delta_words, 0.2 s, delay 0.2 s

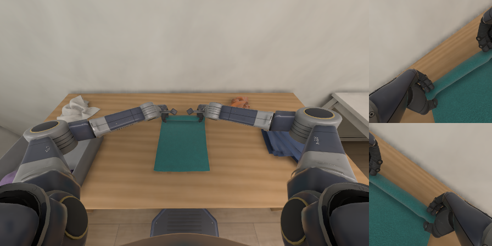R 92 577 492, -9 99 8, -4 -8 100, 23, tips 15 28 125, 21 66 125, 4 66 125, -13 67 122, -28 69 109. L -115 577 489, 9 99 8, -4 8 -100, 23, tips 15 -28 125, 21 -66 126, 4 -66 125, -13 -66 121, -27 -68 109. Base. Head 0 52. Camera 1427, 0 79 62, 100 0 0

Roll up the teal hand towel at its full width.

R up 10 away 13 tipnear 4 open 4t500498500i500502500m500502500r500502500l500502500 L right 1 up 10 away 12 tipnear 4 open 4t500502500i500498500m500498500r500498500l499498500 B500500500 E501500
